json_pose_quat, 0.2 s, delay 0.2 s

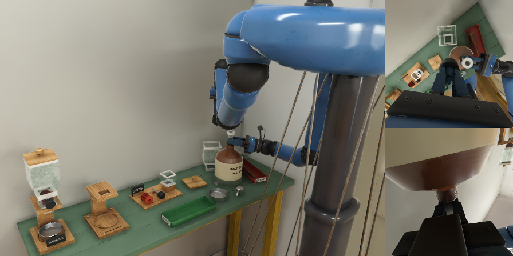R 534 -196 221, 74 66 12, -67 75 1, 20. L 569 -141 364, 13 -7 -99, -74 -67 -5, 20. Base. Camera -544 894 841, 74 -58 -35, -61 -79 3
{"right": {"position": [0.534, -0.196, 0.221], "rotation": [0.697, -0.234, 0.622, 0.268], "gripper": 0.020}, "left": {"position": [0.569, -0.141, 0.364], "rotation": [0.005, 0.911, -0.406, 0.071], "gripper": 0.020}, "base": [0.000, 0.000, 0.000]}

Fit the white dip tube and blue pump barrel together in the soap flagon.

{"right": {"position": [0.533, -0.196, 0.221], "gripper": 0.000}, "left": {"position": [0.537, -0.195, 0.346], "rotation": [-0.003, 0.892, -0.453, -0.003], "gripper": 0.000}}
